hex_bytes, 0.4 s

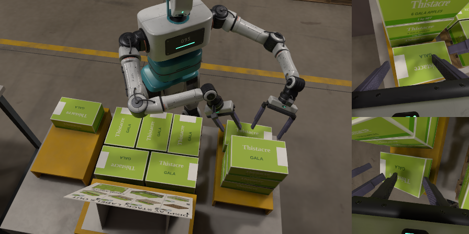R 279 1117 708, 50 85 -15, -83 52 19, 77. L 446 1114 687, -34 84 -43, -93 -24 27, 126. Base. Camera 2068, 1 82 57, 100 -1 0

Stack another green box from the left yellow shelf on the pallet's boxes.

7F48CF98680080080066672F7C497E800800800033800800800
